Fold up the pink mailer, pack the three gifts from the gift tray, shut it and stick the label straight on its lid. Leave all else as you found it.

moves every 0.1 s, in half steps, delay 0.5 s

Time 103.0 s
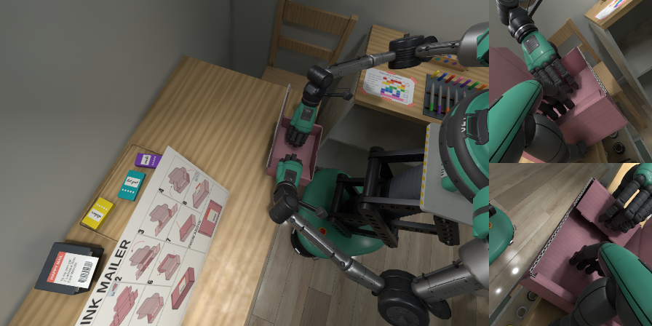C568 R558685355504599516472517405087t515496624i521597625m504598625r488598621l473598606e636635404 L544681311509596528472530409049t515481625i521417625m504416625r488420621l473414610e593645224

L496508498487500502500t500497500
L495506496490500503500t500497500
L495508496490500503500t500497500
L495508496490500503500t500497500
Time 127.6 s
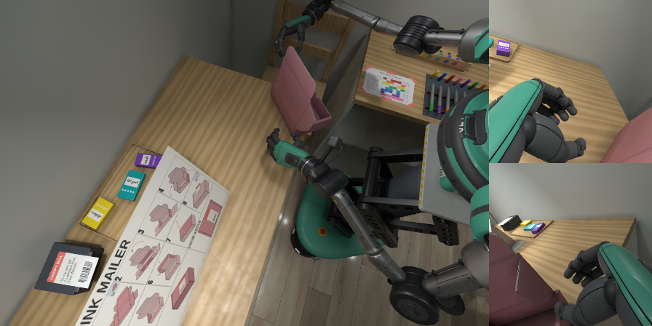C568 R544654421490554416401497510035t516522625i521571625m503572625r488572622l472574609e642627413 L535653334509553585599503488034t515478624i521428626m504429625r487429622l472426609e607650226

hold
hold
hold
R510500510512484514500t499495500i500505500m501505500r500505500l500505500 L476500498t500503500i500497500m500497500r500496500l500497500
R524498522524466530500t499489500i500511500m501510500r500510500l500511500 L448502498500502502500
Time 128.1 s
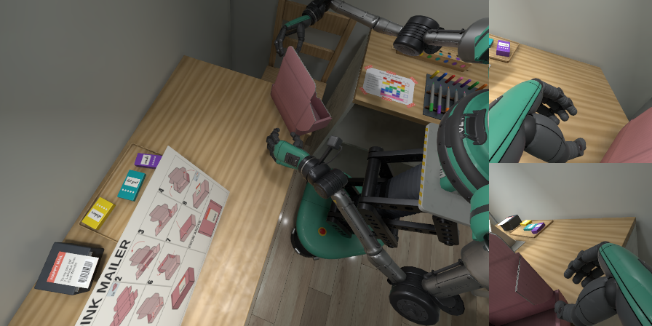C568 R544654421490554416401497510034t516523625i521571625m503572625r488572622l472574609e642627413 L535653334509553585599503488034t515478624i521428626m504429625r487429622l472426609e606650226

R530498528530456538500t500484500i500515500m500515500r500514500l500515500 L422502497500506506500
R530498528532454540500t500482500i500517500m500517500r500516500l501513499 L406504495500506506500
R532498528534452540500t500482500i500517500m500518500r500517499l501512497 L394502495502506506500
R534498526534452540500t500482499i500514500m500518500r500515499l500513494 L392500495502506506500
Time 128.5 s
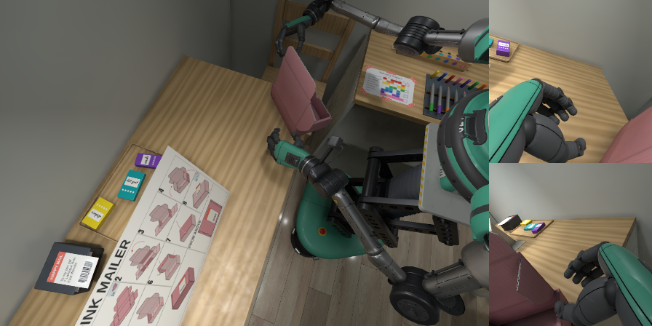C568 R545654421491555417400496509034t516523625i521572625m504572625r488573622l472574609e642627413 L535653334509553585599503488034t515478624i521428626m504429625r487429622l472426609e607650226

R536500518534452540500t500486498i500510499m500514500r500514500l499511495 L394500493500506506500
R536502506534452540500i500507499r500509500l499509495 L400500495500506506500
R536502492532452542500i500505499 L420500495500504506500
R536504478532452542500e540516508 L442500496500502504500
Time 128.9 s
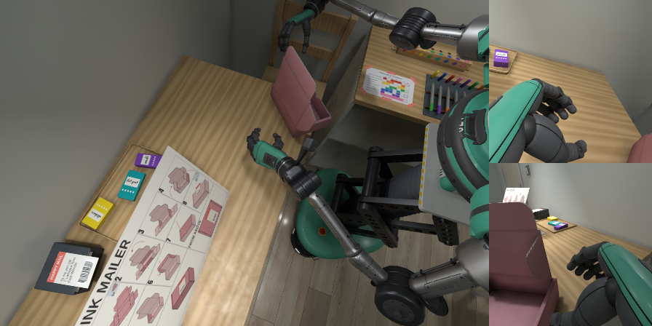C568 R552654427498571429408472474071t515504625i521590626m504590625r488590622l473591609e636622415 L518653334510553584599506484039t515480624i521426626m504426625r487425622l472423609e594646226

R538506464532452540500 L470502498
R540508452532452540500
R538510446532452540500
R536508444530452542500 L500498500
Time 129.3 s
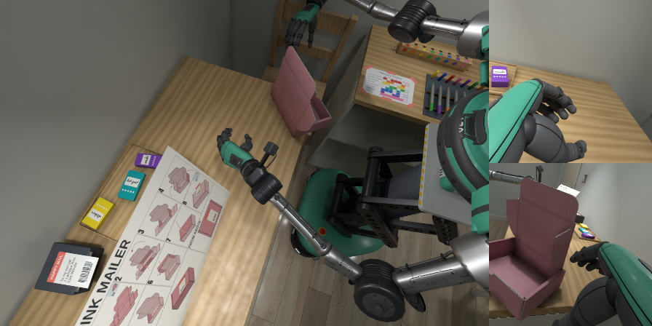C568 R559655431497586449434460436096t515488623i521604625m504606625r488606622l472602604e632617416 L496653333512552584597510479040t515480624i521426626m504426625r487425622l472423609e578638230

R536510442530452540500
R534512440530454540500
R519518428528456538500
R499526414524462532500
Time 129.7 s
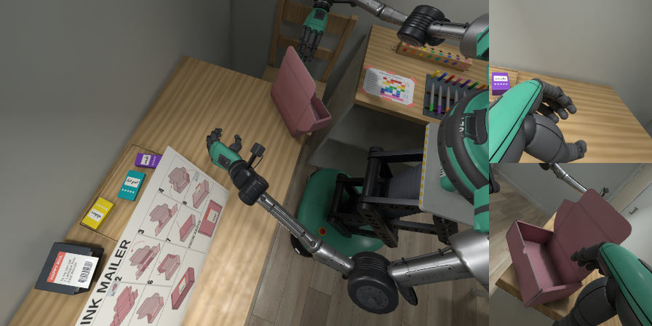C568 R567657423486594468474465410096t515487623i521606624m504607625r488606622l473601604e643622417 L490654332513552584597511478040t515480624i521426626m504426625r487425622l472423609e574636234

R471532406514476520500
R447538406
R437548414
R444560430
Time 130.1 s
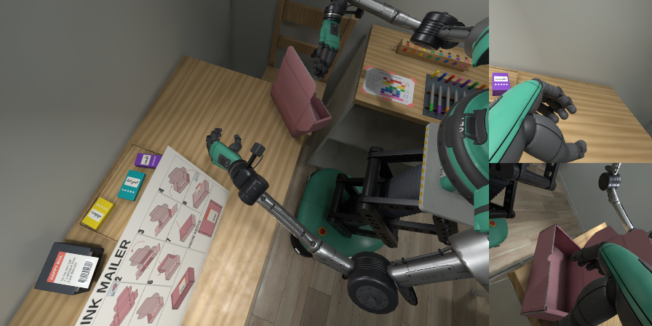C568 R573659411467592482515486402096t515487623i521606624m504607625r488606622l473601604e656625417 L490654333512552584597512479040t515480624i521426626m504426625r487425622l472423609e574636234

R460562456
R476556480
R490534496
hold
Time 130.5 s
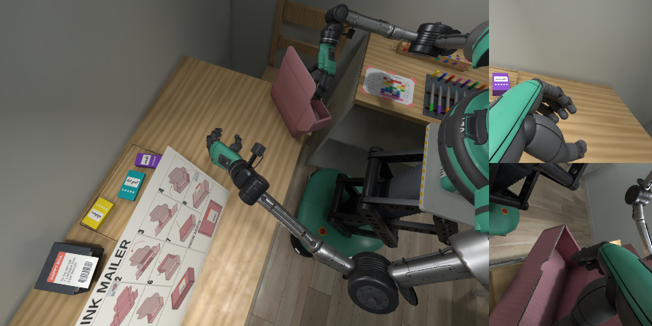C568 R565667392458590485531498405096t515487623i521606624m504607625r488606622l473601604e656631413 L490654332512552584597512479040t515480624i521426626m504426625r487425622l472423609e574636234

R500500502
hold
R500502500
R496518500500498500500
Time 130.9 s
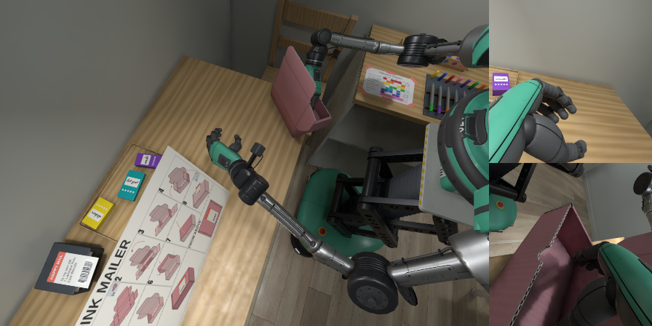C568 R557679384458590484531498405096t515487623i521606624m504607625r488606622l473601604e648636407 L490654333512552584597512479040t515480624i521426626m504426625r487425622l472423609e574636234

R492536500500498498500
R492538500
R498530500
R500516500
hold
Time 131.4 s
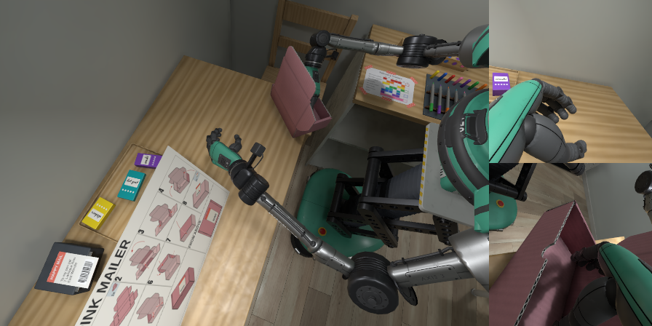C568 R557680384458589484531498405096t515487623i521606624m504607625r488606622l473601604e648637406 L490654332512552584597512479040t515480624i521426626m504426625r487425622l472423609e574636234

hold
hold
R500502500
R502508500t501501500
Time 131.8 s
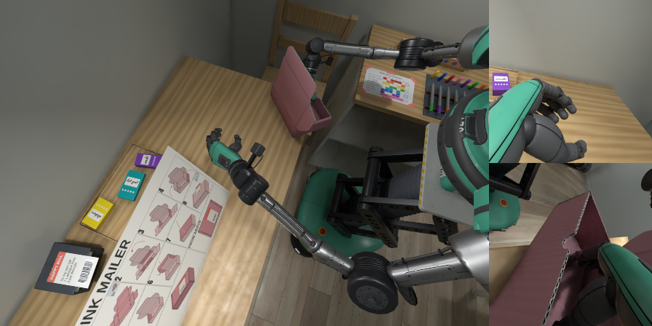C568 R556688384459590484532498405096t515487623i521606624m504607625r488606622l473601604e645638404 L490654333512552584597512479040t515480624i521426626m504426625r487425622l472423609e574636234

R502514500i499500500
R500514500
R500512500
Ri502499501
Rt504502501
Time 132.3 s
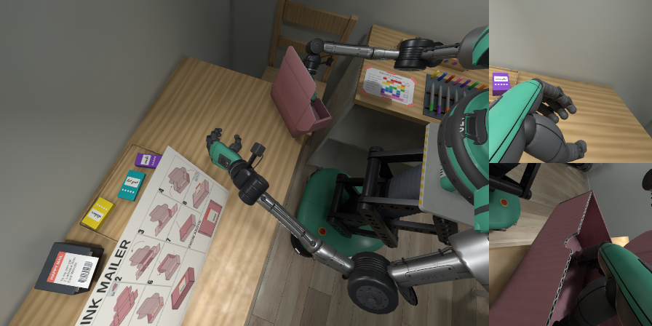C568 R556688384459590484532498405096t515487623i521606624m504607625r488606622l473601604e645638404 L490654333512552584597512479040t515480624i521426626m504426625r487425622l472423609e574636234

hold
Rt505502501
Rt505503501i503498501
hold
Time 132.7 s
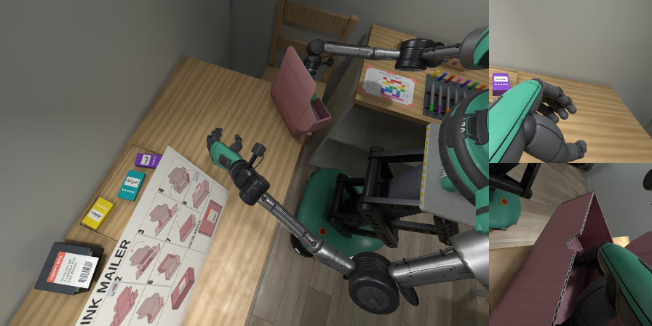C568 R556688384459590484532498405096t513487622i519607624m504607625r488606622l473601604e645638404 L491653332512552584597512479040t515480624i521426626m504426625r487425622l472423609e574636234

Rt506503501i503497501
hold
Rt506504501
Rt506505501
R500512498i502496502
R496512494500506498500t506504501i502495502
R492512490498514498500
R488514488498520498500i501494502
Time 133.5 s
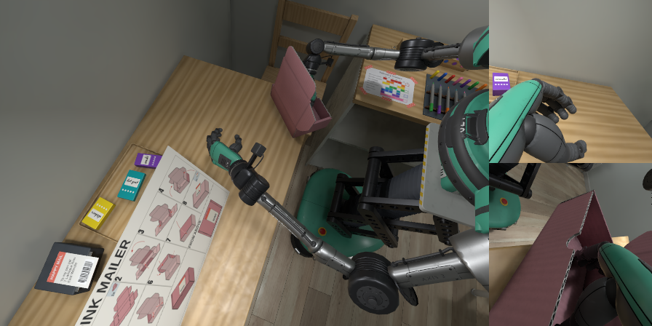C568 R556688384458590484532498405096t514487622i521607624m504607625r488606622l473601604e645638404 L490653332512552584597512479040t515480624i521426626m504426625r487425622l472423609e574636234

R484512486498524498500
R480512484498526498500i500494502
R478512484500528498500t506503501
R478512482500530500500
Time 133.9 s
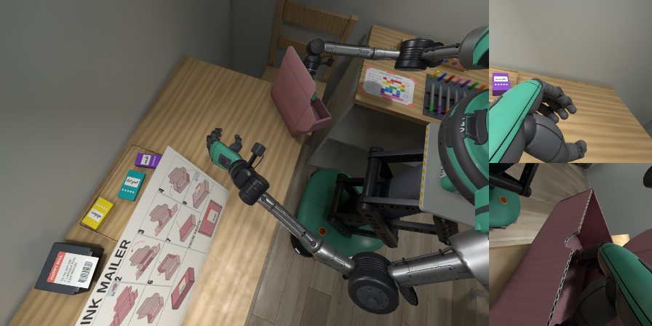C568 R555688384458590486529498404096t515488622i522608623m504607625r488606622l473601604e646638404 L491653333512552584597512479040t515480624i521426626m504426625r487425622l472423609e574636234

R478512482498532500500i500495501l499502499
R478512482498532498500
R478512482500534498500i500496501l498503498
R478512482500534500500i500495502l497504498
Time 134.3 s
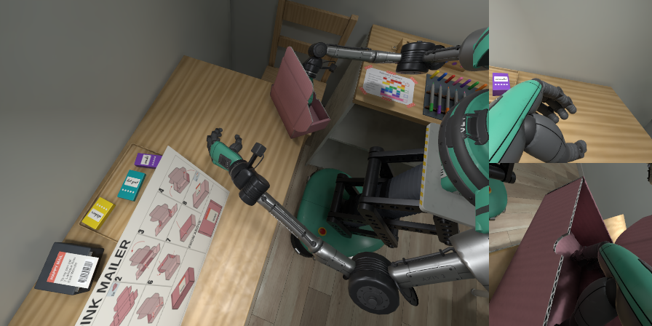C568 R552688382457590493512498401096t515488622i522606624m504607625r488606622l473602604e647640402 L491653332512552584597512479040t515480624i521426626m504426625r487425622l472423609e574636234

R478512482498532500500t507504501i500494502
R478512484498532498500i500493502l497504498
R480512484498530498500i500493502l497503498
R482514486500528498500t509503501i501493502l497502499
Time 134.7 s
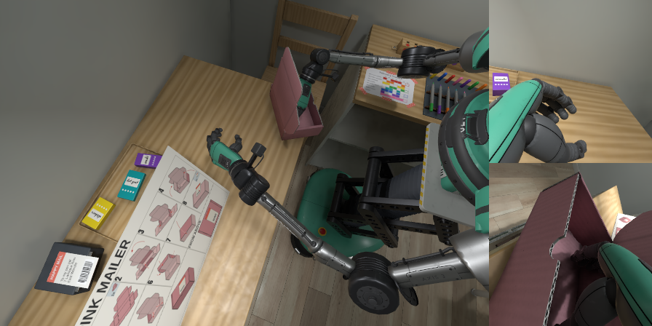C568 R547688379456590502491498400096t514488622i522605624m504607625r488606622l474602603e649642400 L491653332512552584597512479040t515480624i521426626m504426625r487425622l472423609e574636234

R484514486498526498500t509502500
R486514488498522498500t508502500i501494501
R488514490498518498500i501494501l497501499
hold
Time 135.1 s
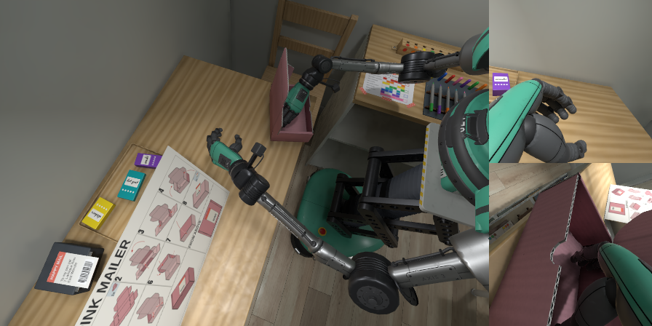C568 R543688376457590512469498405096t513489623i520604625m504607625r488606622l473605602e650644397 L491653332512552584597512479040t515480624i521426626m504426625r487425622l472423609e574636234

Rt506503501
R500514500500502498500t505503501i502494502l497500500
hold
hold
